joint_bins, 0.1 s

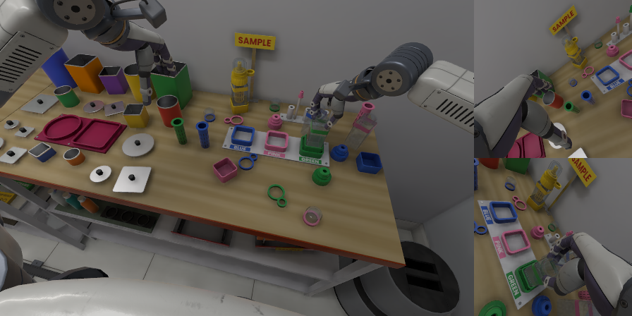R joints 86 41 -84 96 75 -58 21, 615 -110 131, -1 1 -100, 80 60 0, 31, tips 15 23 124, 23 69 125, 6 70 125, -10 43 56, -22 42 51. L joints 74 63 -44 123 70 -98 49, 493 279 261, 0 0 -100, -100 0 0, 96, tips 15 12 123, 21 -106 124, 4 -106 125, -13 -107 122, -28 -104 102. Torso joints 644. Base. Camera 123 17 528, 60 14 -79, 23 -97 0

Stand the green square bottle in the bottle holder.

127 128 128 128 127 129 128 42 128 128 128 128 128 128 128 128 128 128 128 128 128 128 128 128 128 128 128 128 128 128 255 128 128 128 128 128 128 128 128 128 128 128 128 128 128 128 128 128 128 128
